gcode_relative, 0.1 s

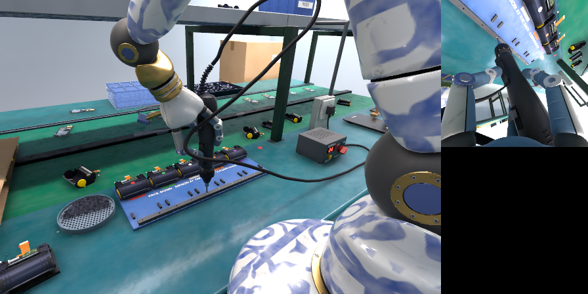R 445 -7 165, -3 -54 -84, 28 -82 51, 37, tips 0 -32 146, 19 12 148, -22 10 149. Base. Camera 41 283 399, 69 -57 -44, -63 -78 3

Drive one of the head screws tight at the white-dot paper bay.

G91 G1 X4.0 Y-0.1 Z7.9 A0.0 B0.0 C0.0 S22.3
